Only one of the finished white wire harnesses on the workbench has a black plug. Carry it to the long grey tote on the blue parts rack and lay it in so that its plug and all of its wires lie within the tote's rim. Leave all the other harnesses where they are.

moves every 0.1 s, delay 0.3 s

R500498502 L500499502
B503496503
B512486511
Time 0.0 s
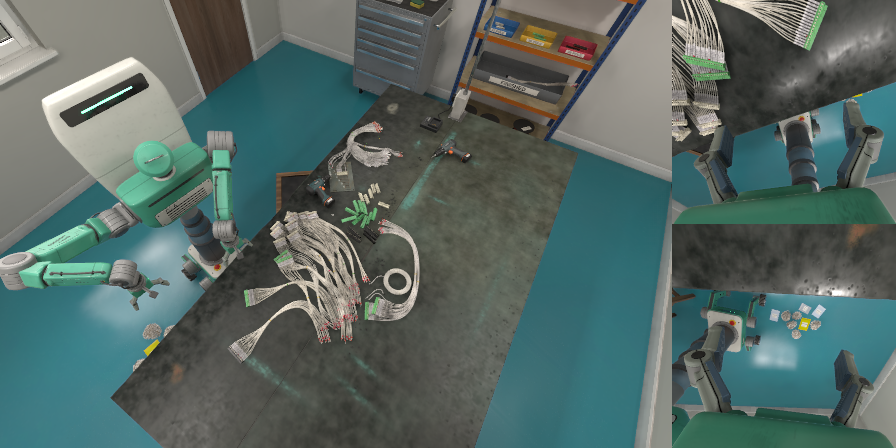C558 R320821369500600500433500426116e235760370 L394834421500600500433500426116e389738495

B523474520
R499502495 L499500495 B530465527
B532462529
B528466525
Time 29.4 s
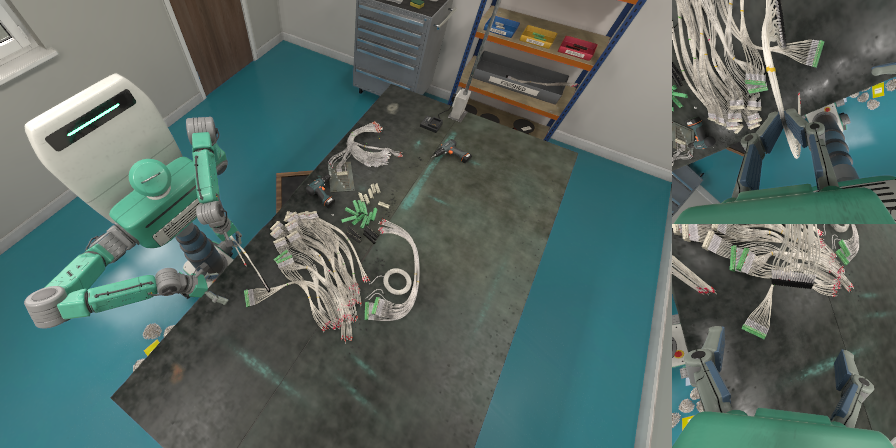C558 R389815374561577519548483414116e278756337 L401796415516599501426512434005e375722496

L485493506499483504500e502499501
L486494507499483504500e502500502
L486494506499484504500e505501502
L488495504499486503500e506501501
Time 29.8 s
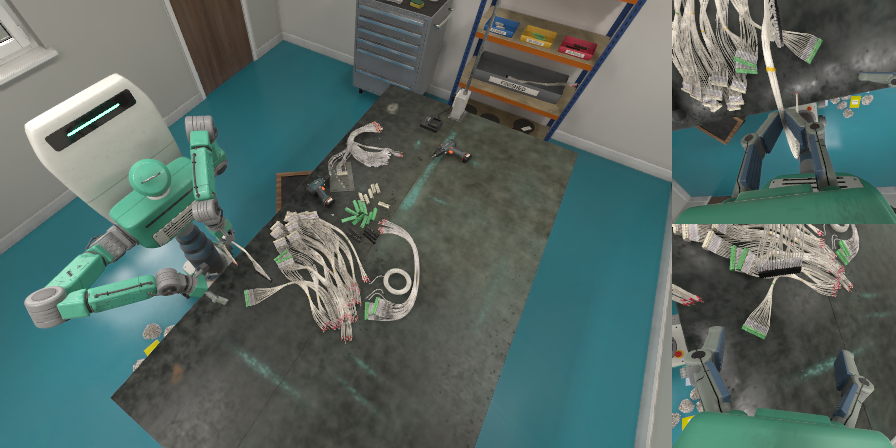C558 R389815374561577519548483414116e278756337 L395794417509600503445508417005e374721497

R500498502 L491496504500489503500
L494497504500492502500
L496497503499495501500
L497497502
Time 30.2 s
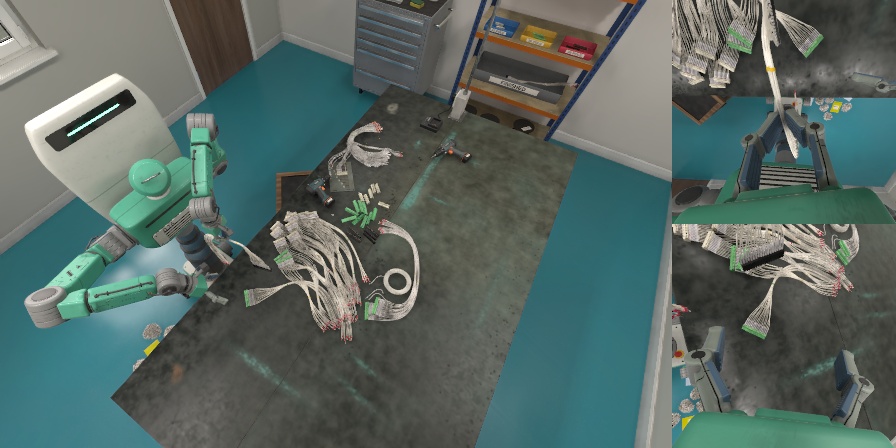C558 R389815374561577519548483414116e278756337 L389792418503600504466504406005e375721499

L499498502500499500500
hold
hold
L499498501
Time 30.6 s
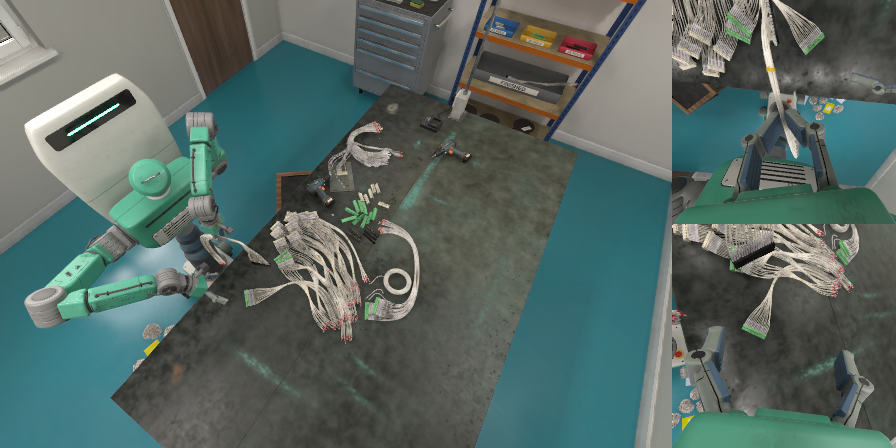C558 R389815374561577519548483414116e278756337 L387792419501600503474503404005e374720500

hold
hold
L500498502
hold
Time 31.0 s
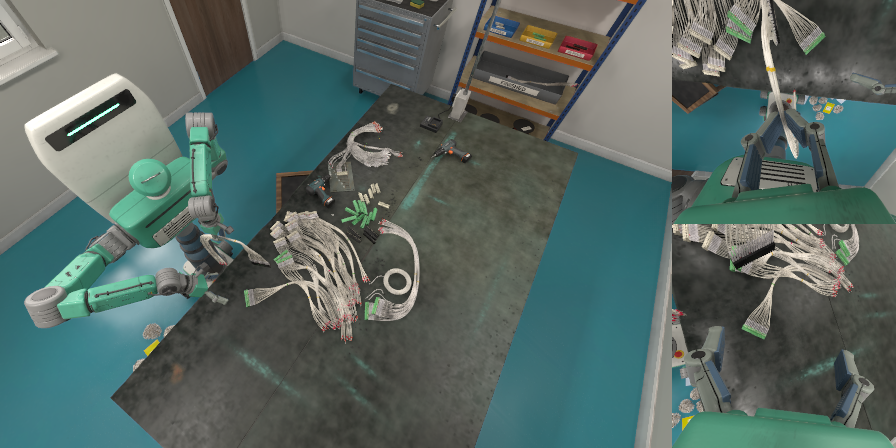C558 R389815374561577519548483414116e278756337 L387792419501600504474504403005e374720500

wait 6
B499501500
B496503499
B492506497
B487509496
B483512495
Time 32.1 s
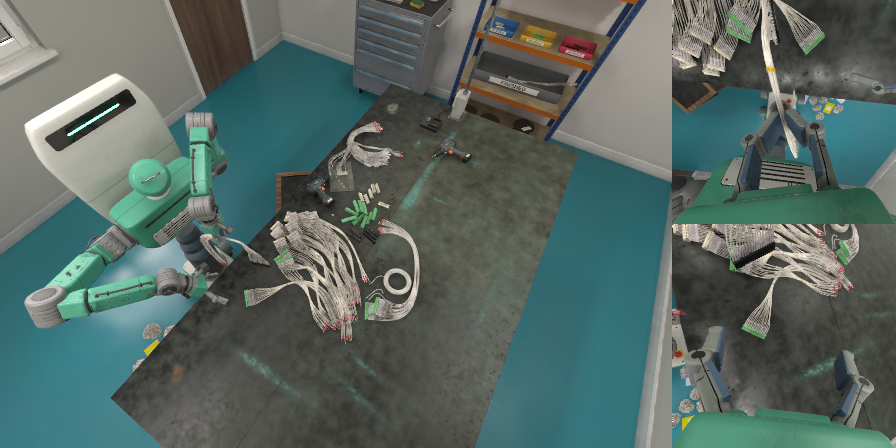C558 R389815374561577519548483414116e278756337 L387791419501600504474504403005e374720500

B479516494
B475519492
B471521491
B467524490
